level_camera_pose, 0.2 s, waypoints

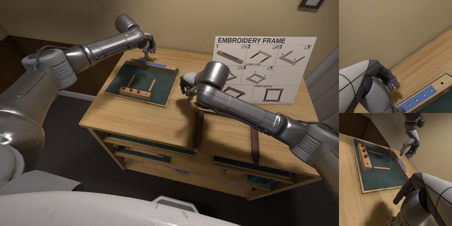R 75 546 474, -2 100 3, -43 -3 90, 16, tips 15 28 134, 16 74 135, 7 46 77, -11 44 70. L -103 537 760, 11 99 0, -30 3 -95, 46, tips 14 -20 134, 24 -82 135, 6 -82 135, -11 -82 131. Base. Head 13 55. Camera 632, 0 82 57, 100 0 0
R519636369498600503457497590016t500500500i500500500m500500500r500500500 L474634440511599500470503405046t500500500i500500500m500500500r500500500 B500500500 E500500

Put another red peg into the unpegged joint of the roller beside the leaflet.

R506636372498600503453497588016t500499499i500499500m500501502r500500501
